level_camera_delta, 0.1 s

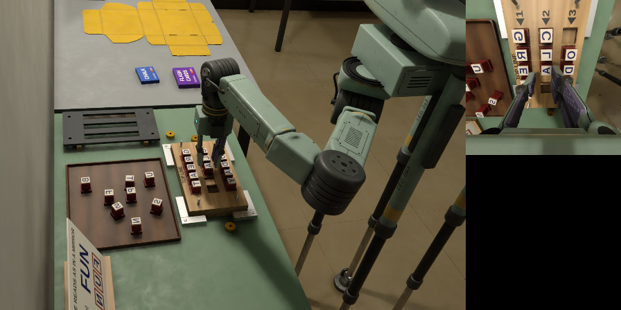R 46 793 936, 0 100 0, 97 1 25, 28. Base. Camera 879, 9 63 77, 99 -14 0

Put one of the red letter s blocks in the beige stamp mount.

R478494477500510500500 B500500500
